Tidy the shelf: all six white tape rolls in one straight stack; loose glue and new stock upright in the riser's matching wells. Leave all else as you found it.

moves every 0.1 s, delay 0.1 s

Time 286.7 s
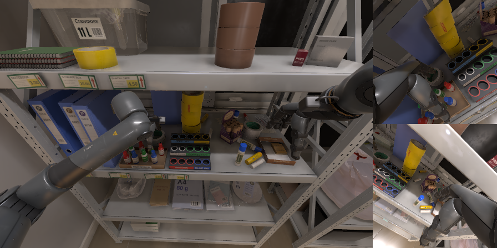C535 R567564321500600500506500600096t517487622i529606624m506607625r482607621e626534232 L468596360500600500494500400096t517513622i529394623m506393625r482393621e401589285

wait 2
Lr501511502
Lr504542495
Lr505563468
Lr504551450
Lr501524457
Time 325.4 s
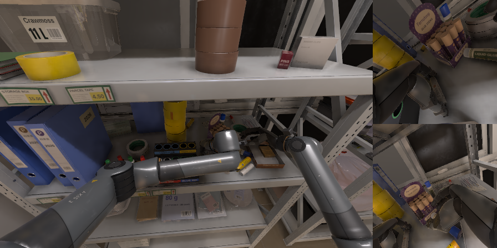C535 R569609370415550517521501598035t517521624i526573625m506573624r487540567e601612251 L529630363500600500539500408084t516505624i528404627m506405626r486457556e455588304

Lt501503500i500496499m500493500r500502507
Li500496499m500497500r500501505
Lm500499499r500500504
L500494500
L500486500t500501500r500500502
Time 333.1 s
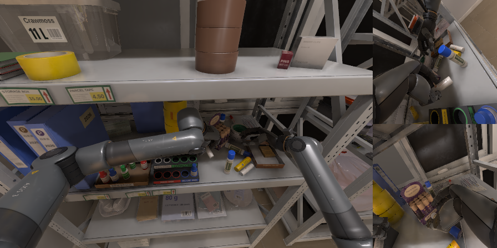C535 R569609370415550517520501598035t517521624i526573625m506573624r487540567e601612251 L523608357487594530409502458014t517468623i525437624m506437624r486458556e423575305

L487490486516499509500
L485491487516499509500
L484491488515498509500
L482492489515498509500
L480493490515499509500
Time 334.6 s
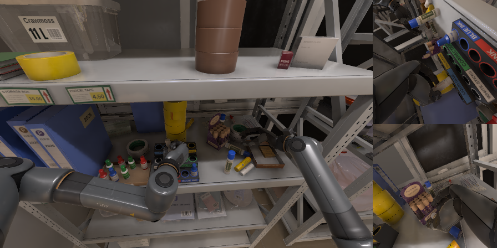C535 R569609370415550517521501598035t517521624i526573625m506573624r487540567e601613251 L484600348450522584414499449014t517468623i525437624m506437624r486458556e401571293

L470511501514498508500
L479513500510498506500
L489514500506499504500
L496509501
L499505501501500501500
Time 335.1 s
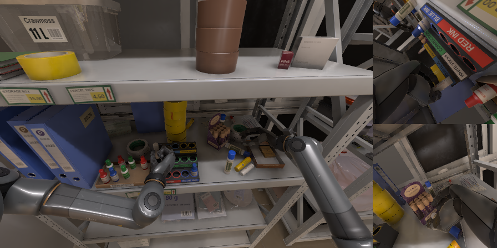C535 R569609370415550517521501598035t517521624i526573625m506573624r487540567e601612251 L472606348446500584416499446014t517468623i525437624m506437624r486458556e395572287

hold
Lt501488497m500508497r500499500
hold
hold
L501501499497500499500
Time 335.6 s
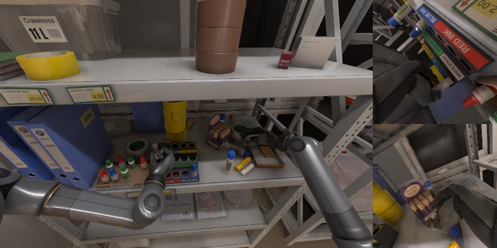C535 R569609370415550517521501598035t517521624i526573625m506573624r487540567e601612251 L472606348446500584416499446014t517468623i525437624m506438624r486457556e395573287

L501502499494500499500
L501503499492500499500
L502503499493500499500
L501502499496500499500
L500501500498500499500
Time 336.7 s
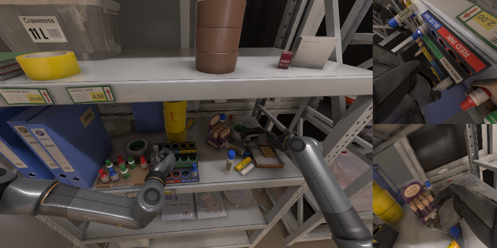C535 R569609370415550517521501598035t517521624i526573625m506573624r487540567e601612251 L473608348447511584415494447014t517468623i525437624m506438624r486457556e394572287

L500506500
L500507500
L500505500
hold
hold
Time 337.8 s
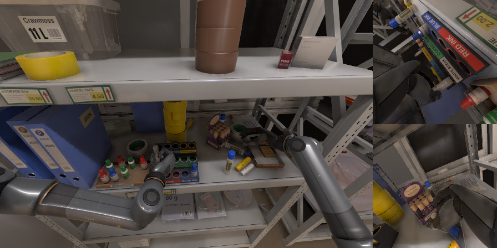C535 R569609370415550517521501598035t517521624i526573625m506573624r487540567e601612251 L472608347447511584415493447014t517468623i525437624m506438624r486457556e394571287

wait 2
L501500500
L501501500
L501502500
L500504500
L499505500
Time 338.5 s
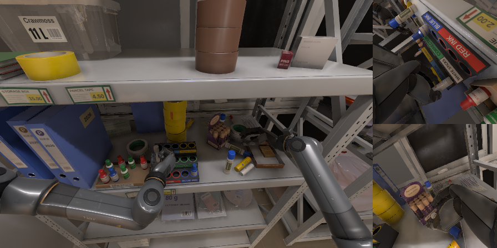C535 R569609370415550517521501598035t517521624i526573625m506573624r487540567e601612251 L473608347447511584415494447014t517468623i525437624m506438624r486457556e394572287

L499505500
L500504500500501500500
L500504500
hold
Lt504487496m500508496
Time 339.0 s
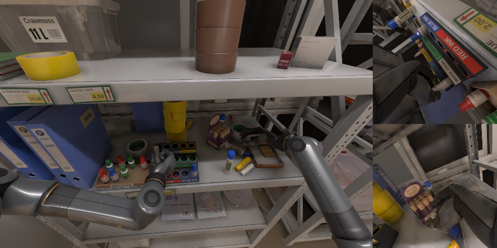C535 R569609370415550517521501598035t517521624i526573625m506573624r487540567e601612251 L473609347447511584415494447014t515468623i525438624m506438625r486457556e394572287

hold
L500502499
L499496498
L499491497
L500491498
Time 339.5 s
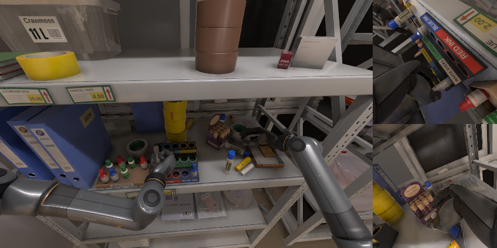C535 R569609370415550517521501598035t517521624i526573625m506573624r487540567e601612251 L473609347447511584415494448014t517469623i525438624m506438624r486457556e394572287

hold
hold
L500500500501500500500
hold
hold
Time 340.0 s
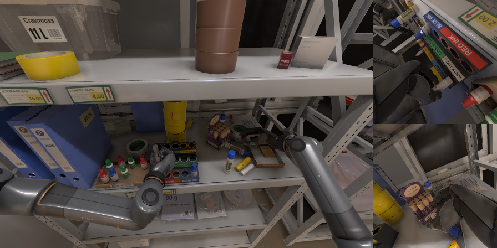C535 R569609370415550517521501598035t517521624i526573625m506573624r487540567e601612251 L473607347447511584415494448014t518469623i525438624m506439624r486457556e393571286

L500502501499500501500t500486496m500506498
L500503502498500502500
L501503502
L501503501
L500504500
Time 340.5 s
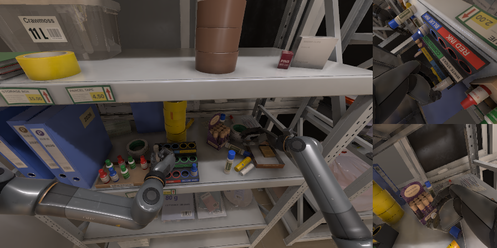C535 R569609370415550517521501598035t517521624i526573625m506573624r487540567e601612251 L473608347447511584415492448014t517468623i525438624m506438624r486457556e394571287

L499506500
L500506500
L500504500
hold
hold
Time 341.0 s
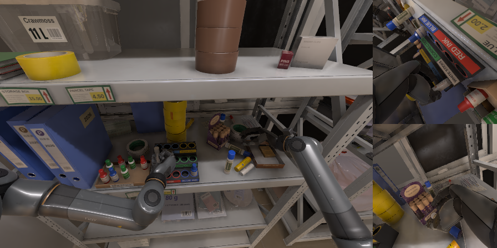C535 R569609370415550517521501598035t517521624i526573625m506573624r487540567e601612251 L473610347447511584415492448014t517468623i525438624m506438624r486457556e394573287

hold
L499494498
L499490497e496491500
L500492498
L500497499
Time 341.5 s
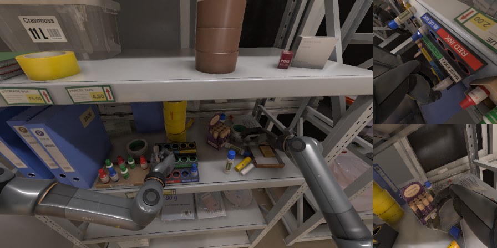C535 R569609370415550517521501598035t517521624i526573625m506573624r487540567e601612251 L472608347447511584415492448014t517468623i525437624m506438624r486457556e394571287

hold
hold
L501500501
L502500501501500499500
L501501501
L500503500
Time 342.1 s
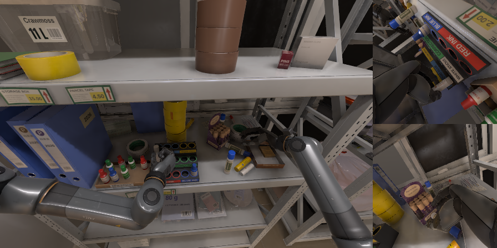C535 R569609370415550517521501598035t517521624i526573625m506573624r487540567e601612251 L473608347447511584415493448014t517468623i525437624m506438624r486457556e394571287

L500505500
L500506500
L500505500
L500505499
hold
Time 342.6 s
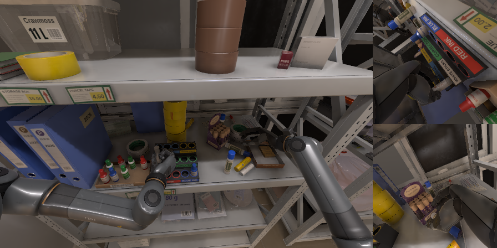C535 R569609370415550517521501598035t517521624i526573625m506573624r487540567e601612251 L473609347447510584415493448014t516468623i525437624m506437625r486457556e395572287

L499504499
Lt504487496m500508496
hold
L499503499
L499500499
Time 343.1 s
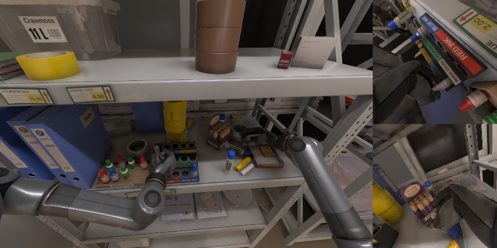C535 R569609370415550517521501598035t517521624i526573625m506573624r487540567e601613251 L473609347447510584415493448014t515468623i525438624m506438624r486457556e395572287

L499497498500501500500
L500494498
L500492498
L500494499
hold
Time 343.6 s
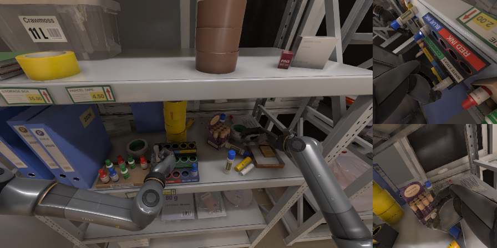C535 R569609370415550517521501598035t517521624i526573625m506573624r487540567e601612251 L473607346448510585415493448014t517468623i525437624m506438624r486457556e394571286

hold
hold
hold
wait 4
L500501502
L499503503499500500500
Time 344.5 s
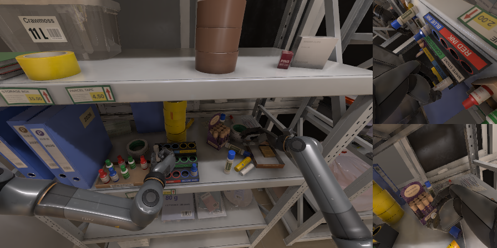C535 R569609370415550517521501598035t517521624i526573625m506573624r487540567e601612251 L473607346448510585415493448014t517468623i525437624m506438624r486457556e394571286

L499503502
L500503501
L500505500
L500506500
L500505500
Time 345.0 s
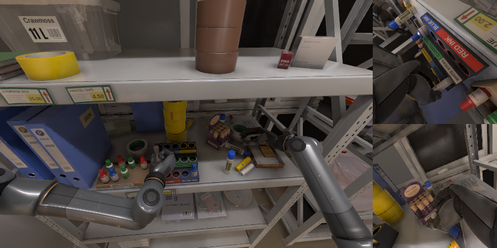C535 R569609370415550517521501598035t517521624i526573625m506573624r487540567e601612251 L473609347448511585415493448014t517468623i525437624m506438624r486457556e394572286

L500504500t501487496m500506498
hold
hold
hold
L500503500
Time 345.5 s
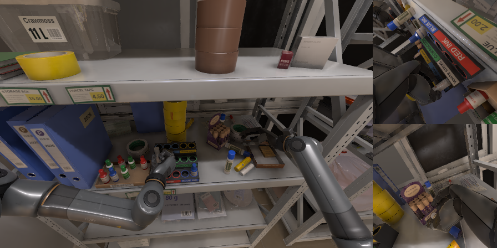C535 R569609370415550517521501598035t517521624i526573625m506573624r487540567e601612251 L473610347448511585415493448014t517468623i525437624m506438624r486457556e394573286

L500506500
L500507499
L500506499
L500504500
hold
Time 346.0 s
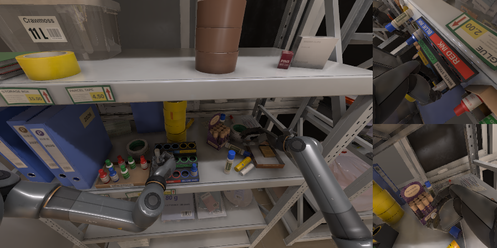C535 R569609370415550517521501598035t517521624i526573625m506573624r487540567e601612251 L473613347448511585415493448014t517468623i525437624m506438624r486457556e395574286

hold
R501495516500498500500t500498500i500502500m500502500 Lt501490497i500505499m500505498
R503491534499497500500 Lt500497499i500502499m500502499
R505493546498497499500 Lt500501500i500499500m500499500
R506497551498497500500 Lt500501500
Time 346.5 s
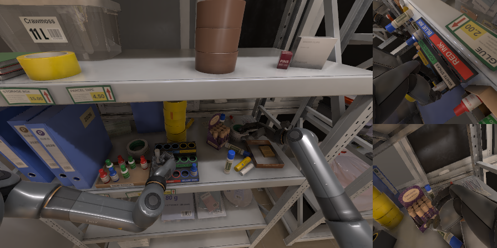C535 R569606379414550514517502598038t517519624i526574625m506574624r487540567e600609259 L473613347448511585415493448015t516469623i525437624m506437624r486457556e395574287

R506501551499499501500 Lt500501500i500498500m500498500
R505503550500502501500 L500500498t500502500i500497500m500497500
R501503547501504500500 L504499492t500504500i500496500m500496500e503501503
R498501545502505499500 L509496486500499499500t500503500i500498500r500501502e507504506
R496500538 L517491484498497496500t501507500i501494500m500494500r500501505
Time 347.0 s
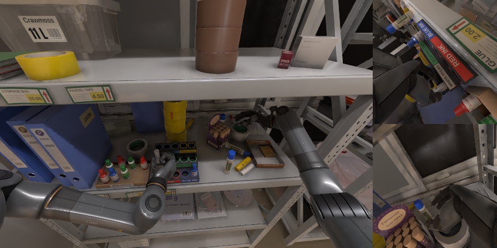C535 R572607405413548514518503598039t517519624i526575625m506574624r487540567e591593285 L474613345448511585415493448023t516473623i525433624m506433624r486457556e395574287

R495499529501504499500 L522487488495495492500r500501505
R497499517501503499500 L523483498493493488500r500501505
L520480508492492486500r500501505
R501500502 L516479515492492485500m500499500r500501504
L511481518492492485500r500501503
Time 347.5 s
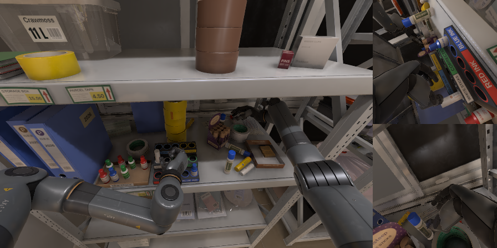C535 R570607416414548518521501598039t517519624i526575625m506574624r487540567e582578297 L485606344443531576421503439034t517479623i526428624m506428624r487459564e404580293

L507483520492492485500e509496508
L502485521492492486500
L498486520493491486500r500500501
L495489518493491485500
L490492517493491485500
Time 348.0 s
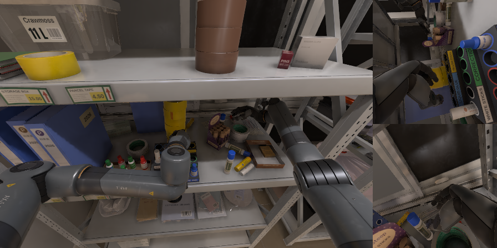C535 R570607416415549518522501598039t517519624i526575625m506574624r487540567e582578298 L486598354444557560434512426035t517479623i526428624m506427624r487460567e408579296

L485494516493491486500
L481496515493491486500
L478499513493492485500
L476501511493492485500
L475503510493491486500
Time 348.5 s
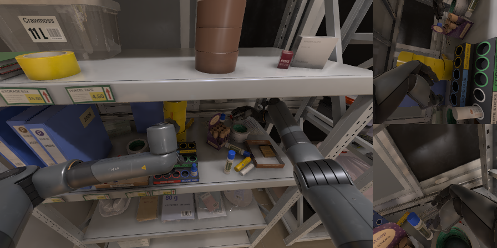C535 R570607416415549518522501598039t517519624i526575625m506574624r487540567e582578297 L477597361454579541451517414035t517479623i526428624m506427624r487460567e404580293

L474505508493491486500e484500485
L475507506493491485500e483499484
L476508504493492485500e484501483
L477508503493492485500
L479508502493492485500
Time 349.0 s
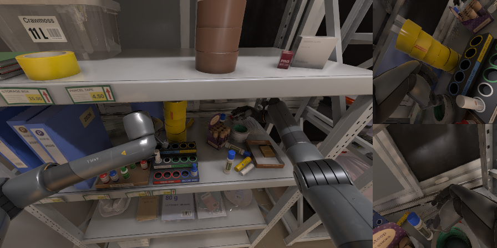C535 R570607416415549518522501598039t517519624i526575625m506574624r487540567e582578298 L465601364473594523470515406035t517479623i526428624m506427624r487460567e396580285

L482510500493492485500
L485510499493492484500
L487509499493493484500
L489507498493493485500
L491506498493492485500
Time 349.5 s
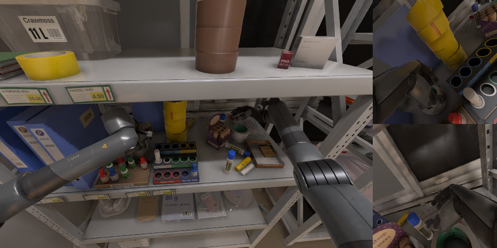C535 R570607416415549518522501598039t517519624i526575625m506574624r487540567e582578298 L457606364500600508488508401035t517479623i526428624m506427624r487460567e390583276

L494504499494493487500
L497503500495495490500
L499501500497497495500
hold
L500499500500500500500
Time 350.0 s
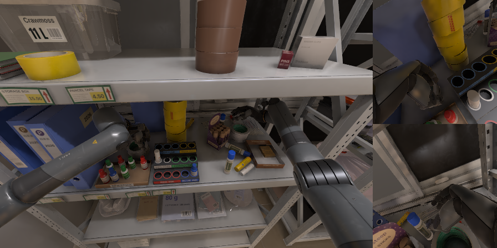C535 R570607416415549518522501598039t517519624i526575625m506574624r487540567e582578298 L456608363518598500498500400035t517479623i526428624m506427624r487460567e389586272

hold
R498499499
R491494496
R483491493
R477493493
R475497495
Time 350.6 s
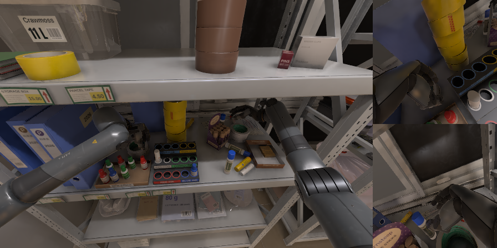C535 R567605415415549518522501598039t517519624i526575625m506574624r487540567e584584294 L455608363518598500498500400035t517479623i526428624m506427624r487460567e388585272

R478501499
R483505502
R489506502
R492505501
hold
